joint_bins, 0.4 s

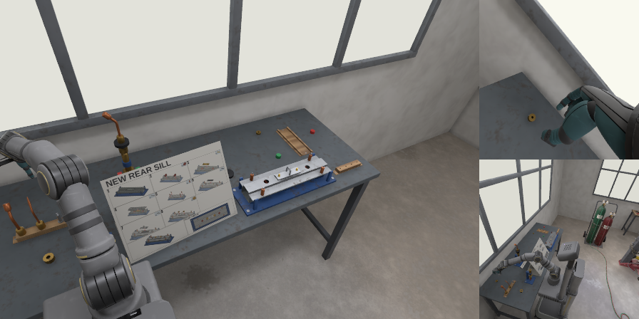R joints -3 38 24 75 -39 38 39, 621 175 183, 0 0 -100, 100 5 0, 29, tips 13 10 104, 13 67 105, 5 37 63. Torso joints 535. Base. Camera -352 -79 960, 63 -38 -67, -46 -88 7

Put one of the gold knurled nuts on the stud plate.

119 177 114 96 119 107 127 76 128 129 128 128 128 128 128 128 127 128 128 128 128
